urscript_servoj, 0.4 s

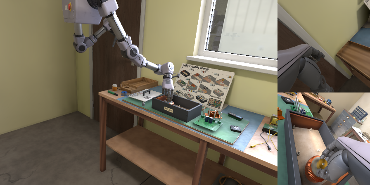R joints 26 1 42 -29 -91 129, 461 -386 75, 1 0 -100, -57 -82 0, 25, tips 15 26 124, 22 66 125, 5 66 126, -12 43 56, -28 40 50. L joints 3 19 133 16 -97 13, 440 320 353, 0 0 -100, -100 0 0, 96, tips 15 12 123, 26 -105 124, 5 -106 125, -16 -106 122, -40 -102 103. Torso joints 655. Base. Camera -432 -1283 536, 55 77 -32, 83 -56 7
servoj([0.4610, 0.0217, 0.7360, -0.5084, -1.5852, 2.2584]) # right
rq_move(188) # right
set_thumb([0.015, 0.026, 0.124]) # right
set_index([0.022, 0.066, 0.125]) # right
set_middle([0.005, 0.066, 0.126]) # right
set_ring([-0.012, 0.043, 0.056]) # right
set_little([-0.028, 0.040, 0.050]) # right
servoj([0.0478, 0.3276, 2.3137, 0.2706, -1.6888, 0.2216]) # left
rq_move(0) # left
set_thumb([0.015, 0.012, 0.123]) # left
set_index([0.026, -0.105, 0.124]) # left
set_middle([0.005, -0.106, 0.125]) # left
set_ring([-0.016, -0.106, 0.122]) # left
set_little([-0.040, -0.102, 0.103]) # left
set_torso([0.655])
set_base([0.000, 0.000, 0.0000])

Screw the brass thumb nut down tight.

servoj([0.3535, 0.0126, 0.8931, -0.5948, -1.5031, 2.0360]) # right
rq_move(176) # right
set_thumb([0.015, 0.023, 0.124]) # right
set_index([0.022, 0.069, 0.125]) # right
set_middle([0.005, 0.069, 0.126]) # right
set_little([-0.027, 0.040, 0.051]) # right
set_base([0.000, 0.000, 0.0001])
